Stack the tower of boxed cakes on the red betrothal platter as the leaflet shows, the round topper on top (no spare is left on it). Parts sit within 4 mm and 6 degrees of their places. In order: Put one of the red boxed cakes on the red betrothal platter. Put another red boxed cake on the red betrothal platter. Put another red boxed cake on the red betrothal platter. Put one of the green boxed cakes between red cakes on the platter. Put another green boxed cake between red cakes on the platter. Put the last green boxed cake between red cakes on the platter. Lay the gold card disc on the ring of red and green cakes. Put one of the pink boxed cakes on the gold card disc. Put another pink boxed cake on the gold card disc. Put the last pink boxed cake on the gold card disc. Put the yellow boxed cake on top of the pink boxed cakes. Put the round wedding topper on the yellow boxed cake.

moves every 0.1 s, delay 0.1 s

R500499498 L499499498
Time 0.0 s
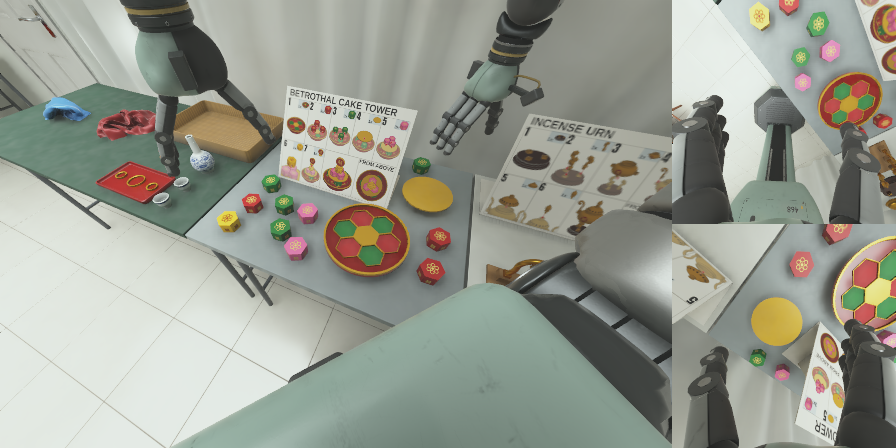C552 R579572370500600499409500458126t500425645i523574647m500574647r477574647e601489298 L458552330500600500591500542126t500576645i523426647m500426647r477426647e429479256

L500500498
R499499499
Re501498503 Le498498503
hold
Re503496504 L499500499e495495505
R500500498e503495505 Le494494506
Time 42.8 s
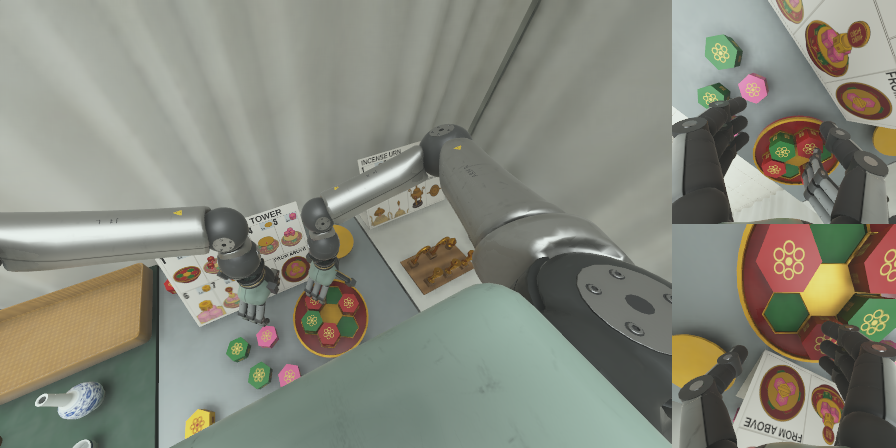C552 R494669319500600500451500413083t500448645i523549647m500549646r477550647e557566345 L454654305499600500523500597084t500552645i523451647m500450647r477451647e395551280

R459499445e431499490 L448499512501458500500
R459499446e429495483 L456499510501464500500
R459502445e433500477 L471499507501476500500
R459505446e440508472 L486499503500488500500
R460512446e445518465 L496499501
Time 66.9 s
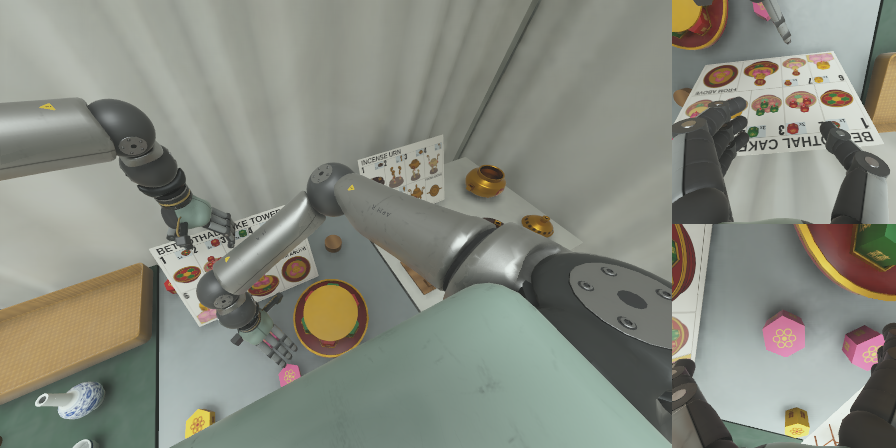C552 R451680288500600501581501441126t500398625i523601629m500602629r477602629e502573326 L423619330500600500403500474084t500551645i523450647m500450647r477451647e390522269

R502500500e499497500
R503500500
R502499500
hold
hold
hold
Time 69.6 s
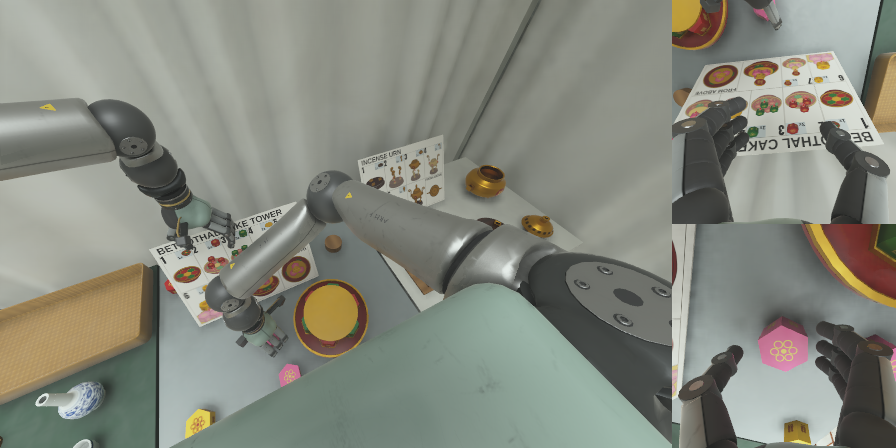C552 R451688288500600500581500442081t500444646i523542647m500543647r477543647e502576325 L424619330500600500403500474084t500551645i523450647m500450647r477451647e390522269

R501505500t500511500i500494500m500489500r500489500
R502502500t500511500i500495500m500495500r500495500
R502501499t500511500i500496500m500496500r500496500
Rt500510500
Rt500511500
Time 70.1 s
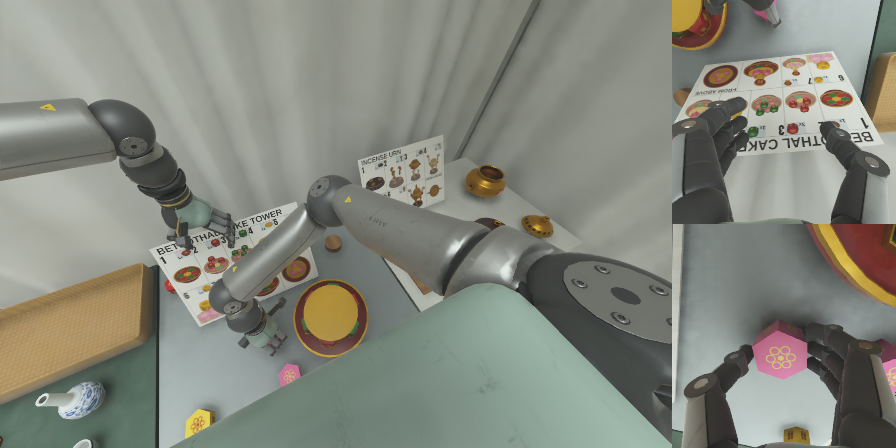C552 R451690288500600500581500442056t500458645i523532647m500532647r477532647e502578324 L423619330500600500403500474084t500551645i523450647m500450647r477451647e390522269

Rt500502500i500498500m500498500r500498500
Rt500503499i500497499m500495499r500496499
Rt500506499i500495499m500492499r500494499
Ri500496499r500495499
R501496499t500509499i500496500m500492499r500495500
R501492499i500497500
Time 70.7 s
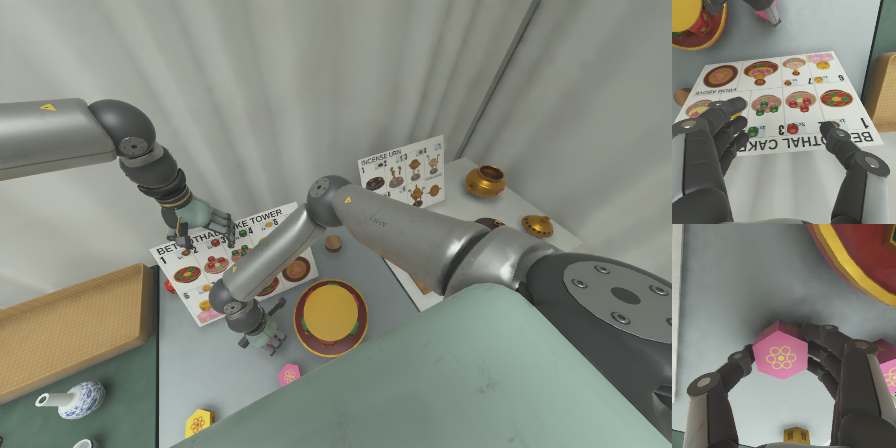C552 R451690288500600500581500442052t500461645i523527646m500531647r477529647e502578324 L424619330500600500403500474084t500551645i523450647m500450647r477451647e390522269

R502484500m500492499
R505474500500499500500i500498500r500494499
R514465499500498500500
R527460499500496500500
R542459499500494500500
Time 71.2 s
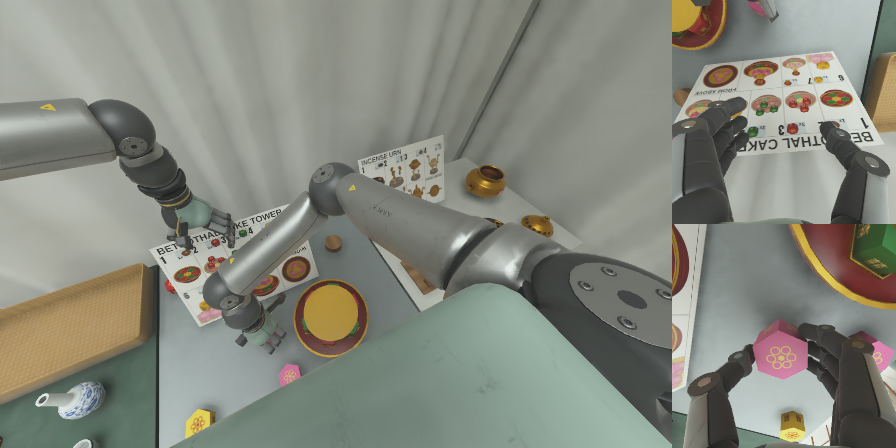C552 R454680288500600500582500443051t500462645i523524646m500531647r477529647e504572328 L424619330500600500403500474084t500551645i523450647m500450647r477451647e390522269

R554463499500493499500
R560472498500492499500e535478523
R561481498500491499500e536483520
R555491498500492499500e534492516
R544497498500494500500e529498511
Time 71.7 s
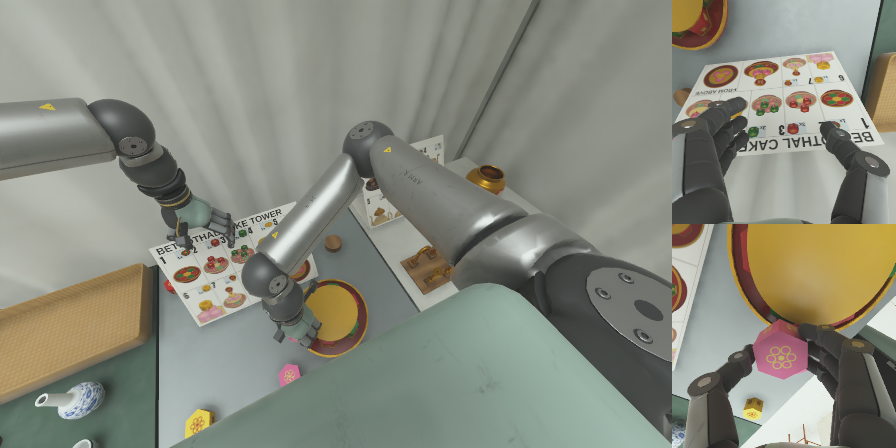C552 R481662287500600501589500455051t500462645i523524646m500531647r477529647e521560340 L423619330500600500403500474084t500551645i523450647m500450647r477451647e389522268

R528500499500496499500e518500506
R514499499e509499503
Re503499501
R501500499
R500500499500500500500
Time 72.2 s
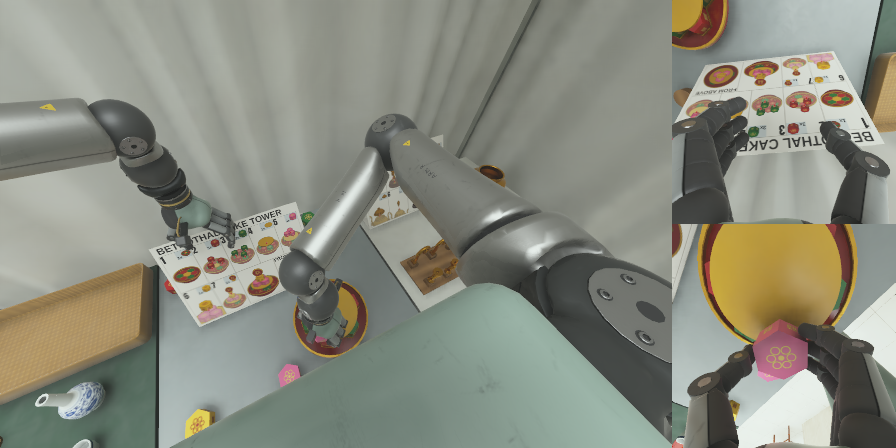C552 R495662287500600500592500461051t500462645i523524646m500531647r477529647e529559343 L423619330500600500403500474084t500551645i523450647m500450647r477451647e389522269

hold
hold
hold
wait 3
B503500496
B512502485
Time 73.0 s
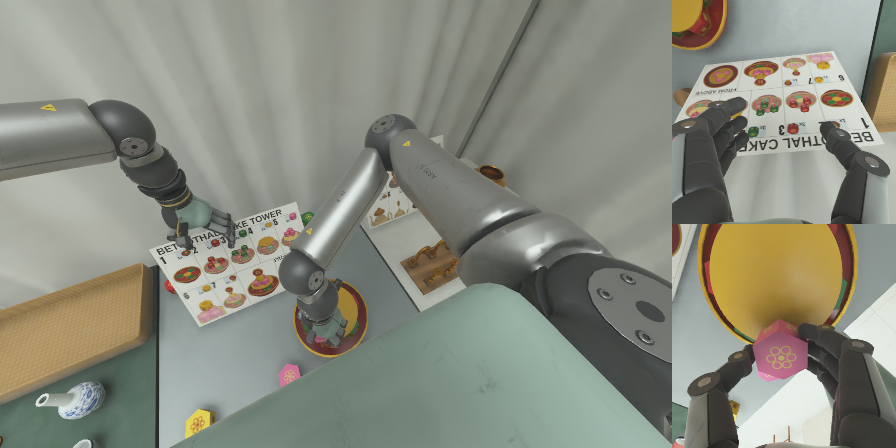C552 R495662287500600500592500461051t500462645i523524646m500531647r477529647e529560343 L423619330500600500403500474084t500551645i523450647m500450647r477451647e390522269

B525504470
R499500502 B536506457
B541506451
B540506453
R502499498 B534505460
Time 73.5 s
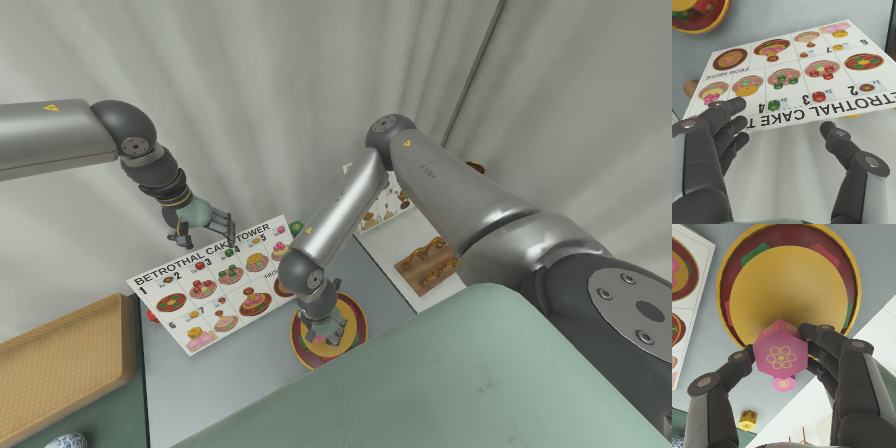C552 R494662288500600500592500461051t500462645i523524646m500531647r477529647e529560343 L423620331500600500403500474084t500551645i523450647m500450647r477451647e390522270

B523503471
B510501487
hold
hold
hold
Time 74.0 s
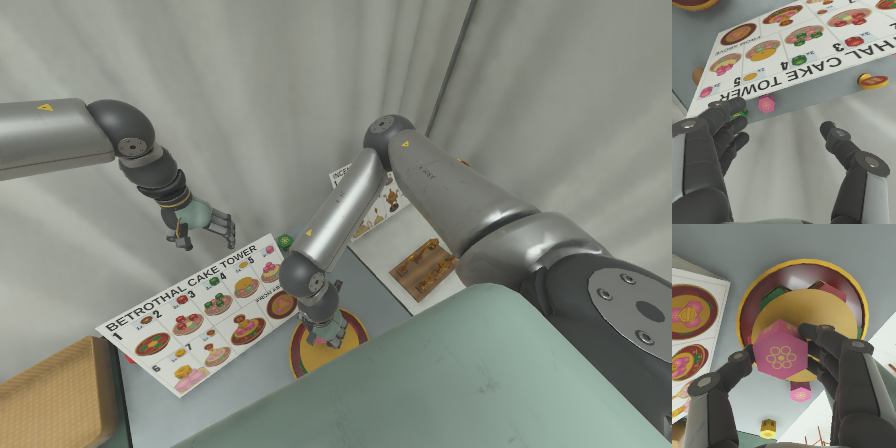C552 R495662286500600500592500461051t500462645i523524646m500531647r477529647e528559341 L424619329499600500403499474084t500551645i523450647m500450647r477451647e389522267

hold
hold
hold
hold
hold
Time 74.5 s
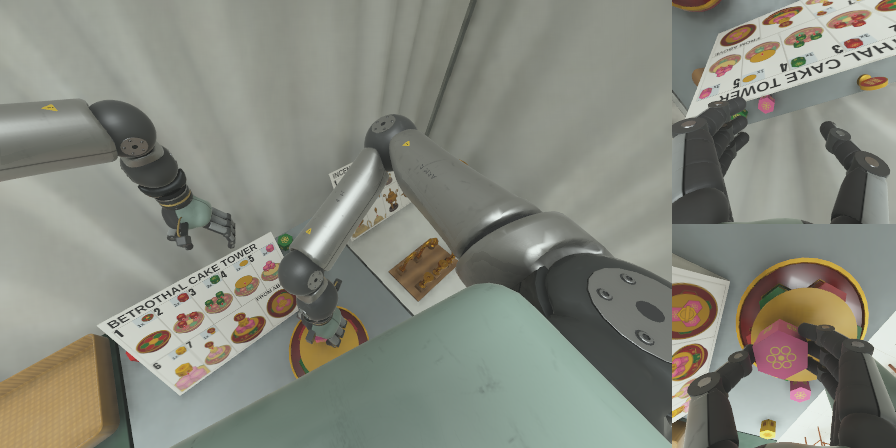C552 R495662287500600500592500461051t500462645i523524646m500531647r477529647e529560342 L423620330500600500403500474084t500551645i523450647m500450647r477451647e390522268

hold
R501502498
R501506499m500491498
R501509499
R501510499
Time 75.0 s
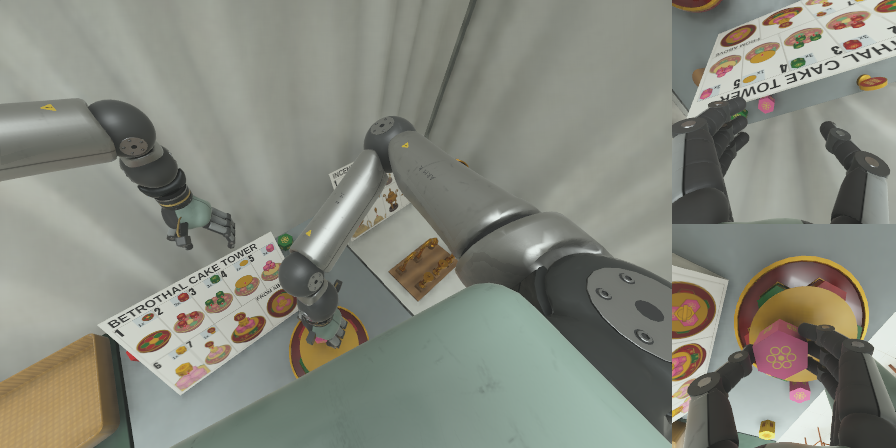C552 R495663287500600500592500461051t500462645i523524646m500531647r477529647e529561343 L423619330500600500403500474084t500551645i523450647m500450647r477451647e390522269

R501508499
R501505499
R501502499
hold
hold
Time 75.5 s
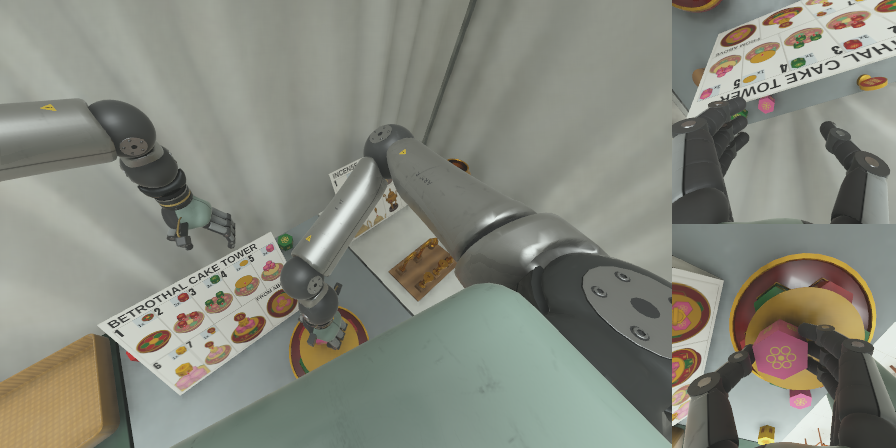C552 R495667287500600500592500461051t500462645i523524646m500531647r477529647e529564342 L423619330500600500403500474084t500551645i523450647m500450647r477451647e390522269

R501500499t500504499m500496499r500497499 L502500502500497500500
Rt500499500i500499500m500499500r500499500 L503501507500493500500
Ri500501500m500501500r500501500 L505505517500482500500
L508511528500471500500
Rt500499500i500502500m500502500r500502500 L511522538500463500500
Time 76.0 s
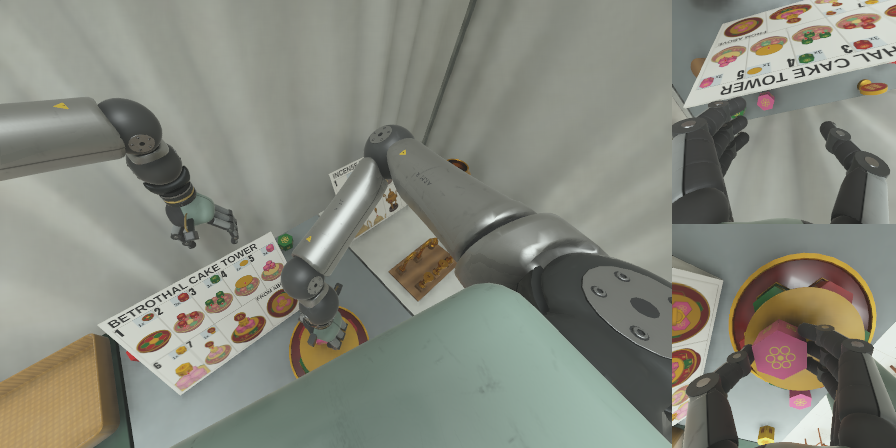C552 R495668287500600500592500461054t500460645i523524646m500531647r477529647e529564342 L424620335500600500408500461084t500551645i523450647m500450647r477451647e392524272

Ri500502500r500502500 L512531543501458501500
Rt500495500i500506500m500505500r500506500 L511536539501460501500
Rt500492500i500513501m500510500r500512500 L510537532501467500500
R500497498t500490500i500518501m500512500r500514500 L507537520501478500500
R500493498t500489500i500518500m500513499r500514499 L503537509501489501500e518527512
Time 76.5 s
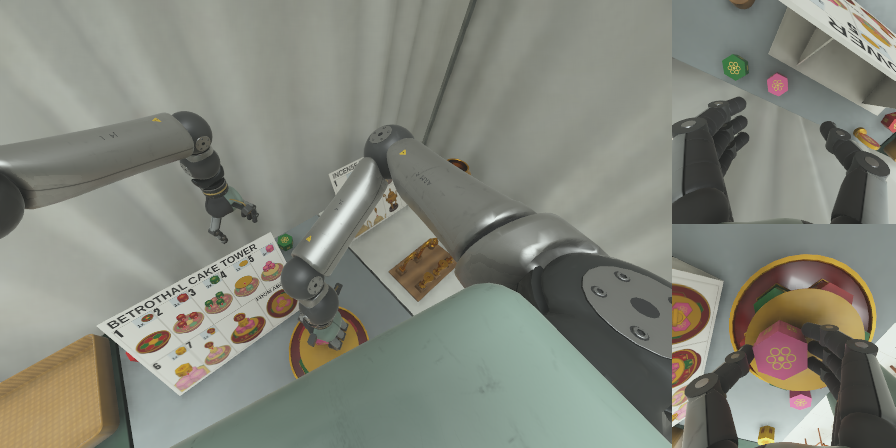C552 R495667286500600500592500461062t500457645i523530646m500536647r477535647e529564342 L430637355500600499455499411084t500551645i523450647m500450647r477451647e408542287

R500486498t500491499i500514499m500510499r500510499 L500538502e513524507
R500481499t500495500 L500538499e510526504
R501482501t500498500i500504500m500503500r500503500 L500538498501500500500e509526503
R503487504t500501500 L500538499
R508493515t500502500 L500538499
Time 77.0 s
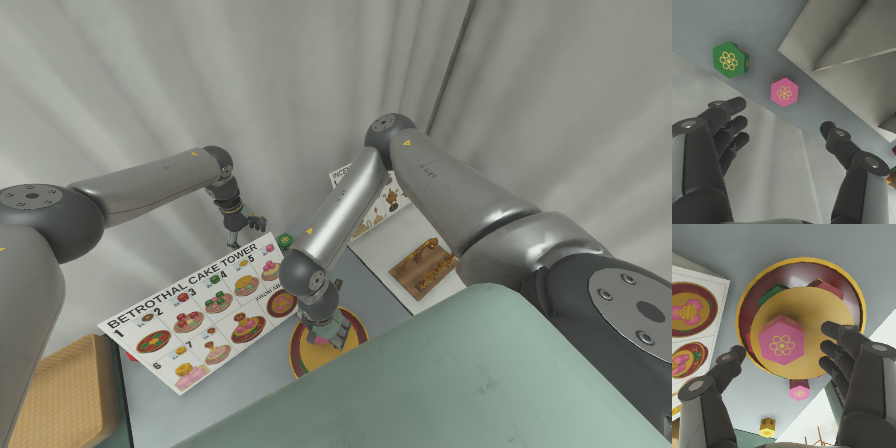C552 R495661287500600500592500461086t500446645i523549646m500550646r477549646e529559343 L431658358500600499464499407084t500551645i523450647m500450647r477451647e415556291

R513498527500501500500t500502500 L501536499
R520501540500502500500 L501533498
R525504549500502500500 L501527498
R526511554500502500500 L500517498
R525517552500503500500e555500498 L500508498
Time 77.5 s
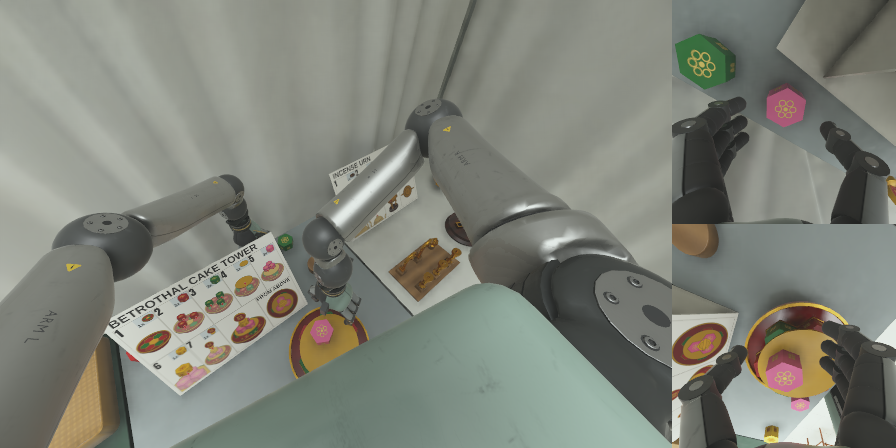C552 R503660304500600500591500459085t500448645i523550647m500550647r477550647e551554346 L431677358500600500464500407084t500551645i523450647m500450647r477451647e423569292

R522519546e543502496
R518518537501502500500e531504496 L499500498
R511513524 L499499498
R505507511
R501501503
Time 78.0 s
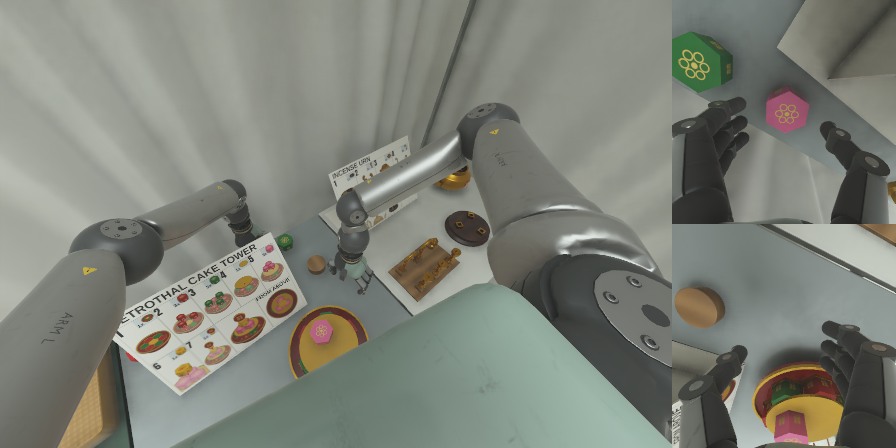C552 R514669326500600500589500455085t500448645i523550647m500550647r477550647e572556344 L431680358500600500464500407084t500551645i523450647m500450647r477451647e424572292

hold
hold
hold
hold
R498499499 L499498497
hold
